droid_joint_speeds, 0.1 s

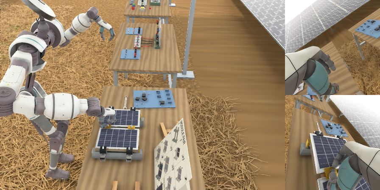R joints 98 87 -93 108 108 -45 -41, 577 -462 118, 0 -1 -100, 64 77 0, 5, tips 24 40 133, 26 77 136, 9 54 93. L joints 4 56 49 133 69 -96 14, 444 524 291, 0 1 -100, -100 0 0, 40, tips 21 -28 153, 33 -89 155, 9 -88 155. Torso joints 504. Base. Camera 807 -1739 1232, -1 83 -56, 100 3 2

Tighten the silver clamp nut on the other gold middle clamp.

[0.58, -0.34, -0.58, -0.43, 0.63, -0.77, -1.55, 0.95, 0.000, 0.000, 0.000, 0.000, 0.000, 0.000, 0.000, 0.000, 0.000, 0.00, 0.01, -0.02, -0.01, -0.01, 0.01, 0.00, 0.67, 0.000, 0.000, 0.000, 0.000, 0.000, 0.000, 0.000, 0.000, 0.000, 0.000, 0.000, 0.000, 0.00]
